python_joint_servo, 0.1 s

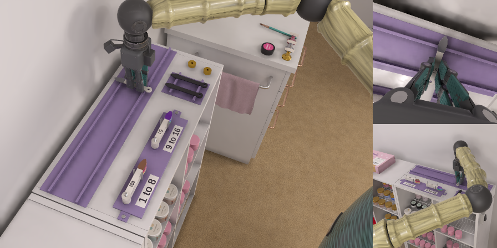R joints 100 26 82 84 99 88 -142, 835 -38 30, 0 0 -100, 32 -95 0, 13. Torso joints 557. Camera 289 515 862, 33 -51 -79, -77 -63 9
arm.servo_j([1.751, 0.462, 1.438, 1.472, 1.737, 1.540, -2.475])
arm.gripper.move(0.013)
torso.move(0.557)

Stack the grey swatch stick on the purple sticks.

arm.servo_j([1.775, 0.462, 1.449, 1.480, 1.755, 1.562, -2.413])
arm.gripper.move(0.000)
